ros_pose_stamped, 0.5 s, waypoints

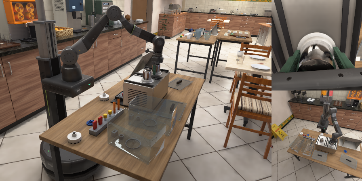R 622 297 206, 0 0 -100, -1 100 0, 75. Base. Camera 1094 -1104 714, -38 83 -42, 90 43 4
pose: {position: {x: 0.6218, y: 0.2966, z: 0.2056}, orientation: {x: 0.005, y: -1.000, z: 0.000, w: 0.002}}
gripper: {position: 0.0748}
base: {forward: 0.0000, left: 0.0000, turn_left: 0.000}

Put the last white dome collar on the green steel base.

pose: {position: {x: 0.6224, y: 0.2968, z: 0.2054}, orientation: {x: 0.005, y: -1.000, z: 0.001, w: 0.002}}
gripper: {position: 0.0878}
base: {forward: 0.0000, left: 0.0001, turn_left: 0.000}
